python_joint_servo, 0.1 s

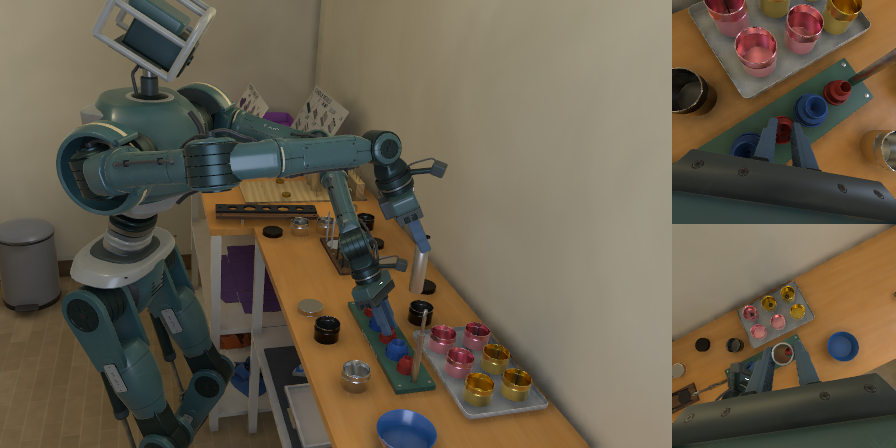R joints 110 23 -105 65 -85 65 -152, 667 -124 326, 49 12 -86, 26 -96 1, 27. L joints 84 3 -117 62 67 -45 62, 620 -15 47, 50 -12 -85, -26 -97 -1, 20. Torso joints 439. Base. Camera 714 -1199 830, -18 89 -41, 97 24 9
right.servo_j([1.916, 0.395, -1.824, 1.136, -1.479, 1.134, -2.654])
right.gripper.move(0.027)
left.servo_j([1.474, 0.059, -2.036, 1.088, 1.168, -0.782, 1.080])
left.gripper.move(0.020)
torso.move(0.439)
base.move(0.000, 0.000, 0.000)

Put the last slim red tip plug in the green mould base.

right.servo_j([1.912, 0.389, -1.822, 1.121, -1.476, 1.136, -2.664])
right.gripper.move(0.000)
left.servo_j([1.451, 0.049, -2.038, 1.055, 1.184, -0.770, 1.046])
left.gripper.move(0.000)
torso.move(0.438)
